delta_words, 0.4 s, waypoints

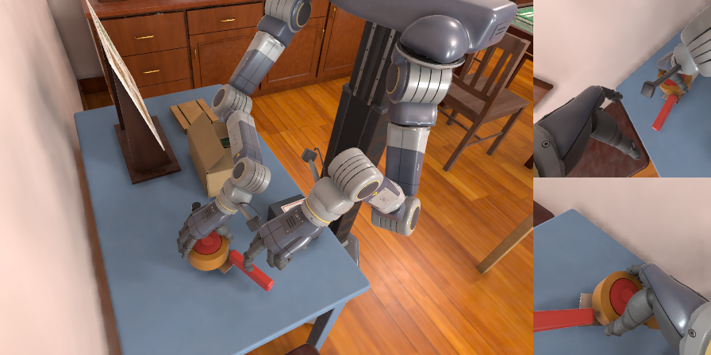R -100 750 469, -1 100 0, -92 0 -38, 96, tips 15 -11 123, 21 108 122, 4 105 125, -13 101 122, -28 99 105. L 59 592 359, 0 100 0, 93 0 36, 96, tips 16 13 123, 24 -106 124, 6 -106 125, -10 -40 66, -21 -39 59. Base. Camera 825, 5 72 69, 100 -7 0

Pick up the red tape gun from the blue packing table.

R left 6 up 1 near 3 ccw 16 close 7t496529502i499473505m500479500r500494501l500501500 L right 0t500500500i500500500m500500500r500500500l500500499 B500500500
